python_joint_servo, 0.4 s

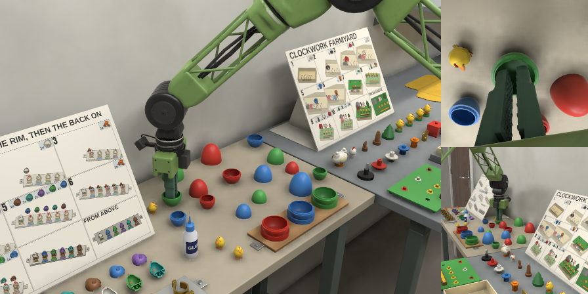R joints -5 50 85 0 46 5, 974 84 17, 0 0 -100, 0 -100 0, 8. Torso joints 555. Base. Camera 636 1064 699, 19 -86 -47, -97 -22 1
arm.servo_j([-0.091, 0.866, 1.478, 0.002, 0.795, 0.092])
arm.gripper.move(0.008)
torso.move(0.555)
base.move(0.000, 0.000, 0.000)

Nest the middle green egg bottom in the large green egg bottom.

arm.servo_j([-0.091, 0.864, 1.478, 0.002, 0.797, 0.092])
arm.gripper.move(0.018)
